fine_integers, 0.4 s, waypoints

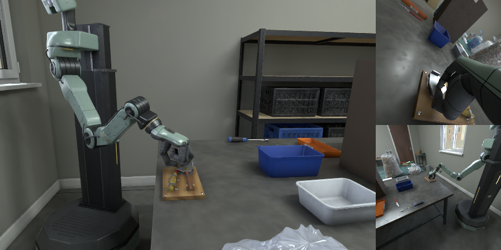R 319 672 31, 6 13 -99, -8 99 13, 0, tips 22 43 128, 25 68 130, 8 54 76, -13 51 68. Base. Camera 1058 904 361, -94 -26 -22, -26 96 1
31855,67200,3080,-1196,30668,2036,0,2199,4328,12776,2485,6750,13018,837,5360,7603,-1336,5115,6779,0,0,0

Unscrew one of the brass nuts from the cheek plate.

31635,67407,3062,-10453,28498,1724,0,2367,5027,12483,2601,6179,12737,839,5365,7547,-1333,5112,6774,-2,0,-7
